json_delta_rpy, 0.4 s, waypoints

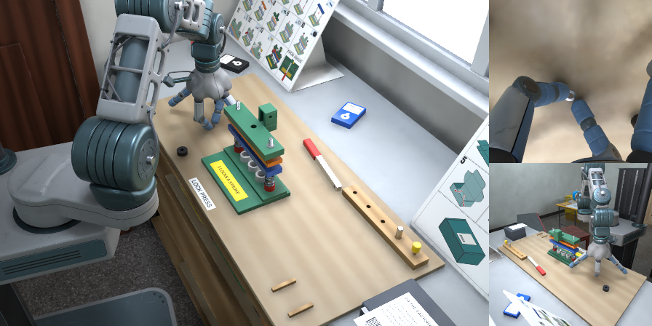R 438 267 30, 0 0 -100, 75 67 0, 11, tips 0 -15 158, 124 0 138, 0 15 157, -124 0 138. Base. Camera 217 -793 826, 21 72 -66, 96 -29 -2

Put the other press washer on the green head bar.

{"arm": {"position": {"x": 0.1, "y": 0.2, "z": -1.2}, "grip": 0.00, "thumb": {"thumb_x": 0.0, "thumb_y": 8.6, "thumb_z": 0.3}, "index": {"index_x": 0.4, "index_y": 0.0, "index_z": -0.2}, "middle": {"middle_x": 0.0, "middle_y": -8.3, "middle_z": 0.0}, "ring": {"ring_x": -0.6, "ring_y": 0.0, "ring_z": 0.0}}}
